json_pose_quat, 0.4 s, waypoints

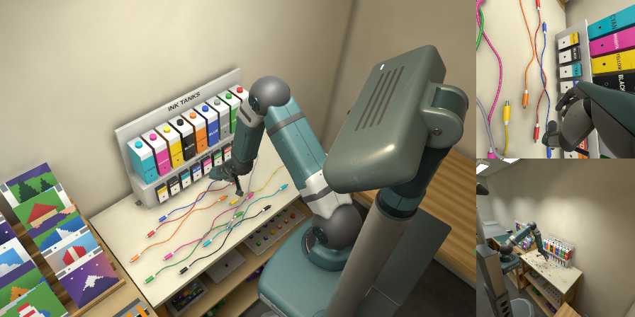R 546 -120 72, 7 -49 -87, 88 44 -17, 14, tips 17 26 106, 17 67 108, 6 43 74. Base. Camera -111 531 1197, 46 -50 -74, -73 -68 1
{"arm": {"position": [0.546, -0.120, 0.072], "rotation": [0.160, 0.493, 0.832, -0.197], "gripper": 0.014, "thumb": [0.017, 0.026, 0.106], "index": [0.017, 0.067, 0.108], "middle": [0.006, 0.043, 0.074]}, "base": [0.000, 0.000, 0.000]}

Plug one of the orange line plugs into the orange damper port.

{"arm": {"position": [0.536, -0.080, 0.027], "rotation": [0.154, 0.579, 0.793, -0.113], "index": [0.017, 0.067, 0.107], "middle": [0.006, 0.044, 0.075]}}
